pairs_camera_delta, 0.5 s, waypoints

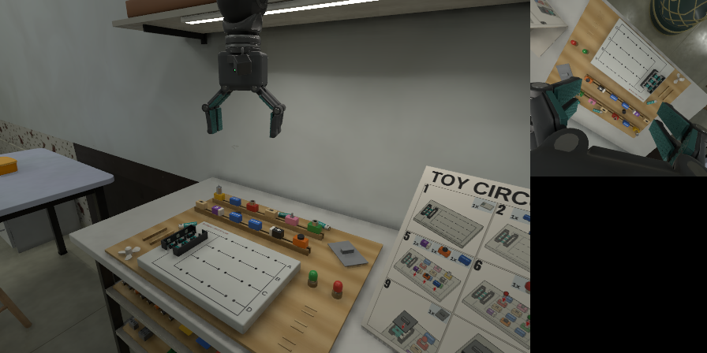R -41 -86 547, -1 94 35, -97 -9 22, 112. Camera 1213, 1 -94 -35

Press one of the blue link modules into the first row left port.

position x=-75 y=-22 z=+55 rotation rx=+0.2 ry=-6.0 rz=-2.2
